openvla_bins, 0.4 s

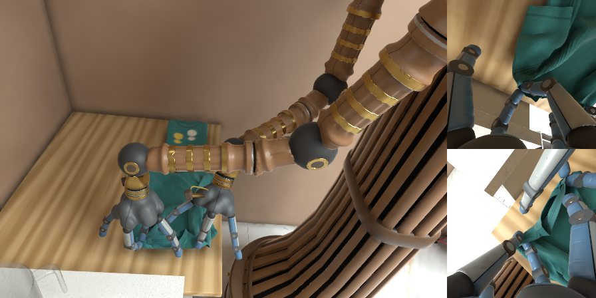R -70 270 849, -36 93 11, 1 -12 99, 0, tips 0 -7 182, 116 0 177, 0 12 182, -123 0 175. L -240 267 829, -11 86 50, 22 -47 86, 0, tips 0 11 175, 115 0 177, 0 -8 173, -116 0 177. Camera 827, 12 -77 -63

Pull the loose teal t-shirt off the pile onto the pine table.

127 148 123 124 127 128 0 128 128 128 128 128 128 128 128 128 128 128 128 127 149 123 118 127 128 1 128 128 128 128 128 128 128 128 128 128 128 128
